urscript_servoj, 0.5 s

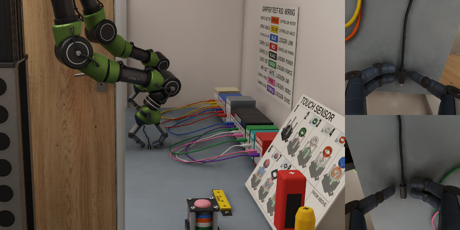R joints -20 3 72 13 -112 19, 378 -87 3, 3 1 -100, 100 2 3, 26, tips 0 -22 129, 12 21 130, -12 21 130. L joints 36 17 54 -23 -104 -35, 381 491 2, 0 0 -100, -100 0 0, 26, tips 0 22 129, 12 -21 130, -12 -21 130. Torso joints 840. Base. Camera 292 -1774 527, 10 97 -23, 100 -9 1
servoj([-0.3496, 0.0574, 1.2652, 0.2259, -1.9481, 0.3366]) # right
rq_move(202) # right
set_thumb([0.000, -0.022, 0.129]) # right
set_index([0.012, 0.021, 0.130]) # right
set_middle([-0.012, 0.021, 0.130]) # right
servoj([0.6281, 0.2951, 0.9442, -0.4013, -1.8147, -0.6060]) # left
rq_move(203) # left
set_thumb([0.000, 0.022, 0.129]) # left
set_index([0.012, -0.021, 0.130]) # left
set_middle([-0.012, -0.021, 0.130]) # left
set_torso([0.840])
set_base([0.000, 0.000, 0.0000])

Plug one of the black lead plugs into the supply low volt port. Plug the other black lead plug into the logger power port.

servoj([-0.3400, 0.0990, 1.1762, 0.2514, -1.9229, 0.3769]) # right
rq_move(197) # right
set_thumb([0.000, -0.023, 0.129]) # right
set_index([0.012, 0.022, 0.131]) # right
set_middle([-0.012, 0.021, 0.131]) # right
servoj([0.6327, 0.3347, 0.8501, -0.3658, -1.7868, -0.5358]) # left
rq_move(197) # left
set_thumb([0.000, 0.023, 0.130]) # left
set_index([0.012, -0.022, 0.130]) # left
set_middle([-0.012, -0.022, 0.130]) # left
set_base([0.000, 0.000, 0.0003])
